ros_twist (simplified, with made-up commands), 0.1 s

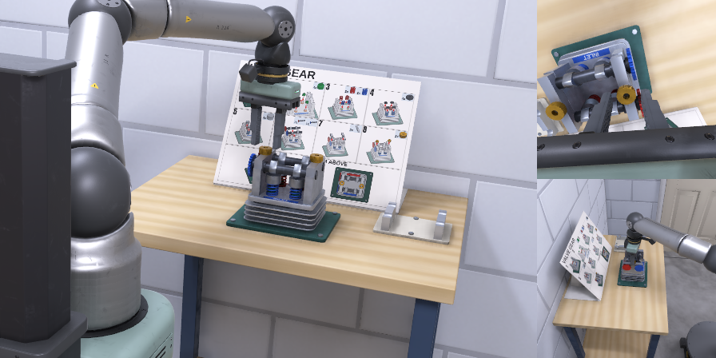R 642 -67 161, 0 0 -100, 17 99 0, 36. Camera -808 -461 545, 92 24 -29, 28 -96 8

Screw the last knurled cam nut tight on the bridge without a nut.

twist: {linear: {x: -0.058, y: 0.009, z: 0.154}, angular: {x: 0.00, y: 0.00, z: 0.00}}
gripper: {position: 0.060}
